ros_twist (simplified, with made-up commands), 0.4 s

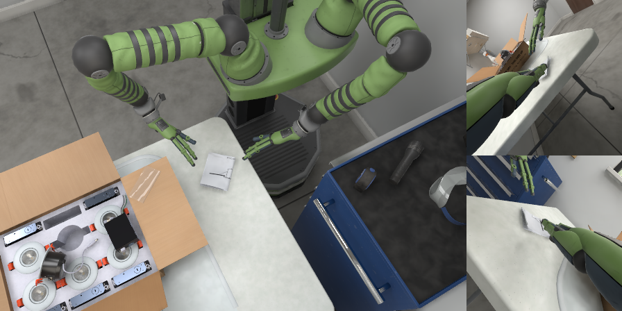R 108 -515 773, 26 -5 -97, 91 35 22, 31, tips 63 122 84, 27 162 112, 4 174 118. L 321 -175 783, 19 -21 -96, 27 95 -15, 31, tips 63 -122 85, 27 -163 112, 4 -173 119. Camera 768 -586 2061, -37 19 -91, 46 89 0

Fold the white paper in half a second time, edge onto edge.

right_twist: {linear: {x: 0.010, y: 0.115, z: -0.055}, angular: {x: 0.00, y: 0.00, z: 0.02}}
right_gripper: {position: 0.031}
right_thumb: {thumb_x: 0.000, thumb_y: 0.000, thumb_z: 0.000}
right_index: {index_x: 0.000, index_y: 0.000, index_z: 0.000}
right_middle: {middle_x: 0.000, middle_y: 0.000, middle_z: 0.000}
left_twist: {linear: {x: -0.032, y: -0.062, z: -0.095}, angular: {x: 0.03, y: -0.02, z: -0.05}}
left_gripper: {position: 0.031}
left_thumb: {thumb_x: 0.000, thumb_y: 0.000, thumb_z: 0.000}
left_index: {index_x: 0.000, index_y: 0.000, index_z: 0.000}
left_middle: {middle_x: 0.000, middle_y: 0.000, middle_z: 0.000}
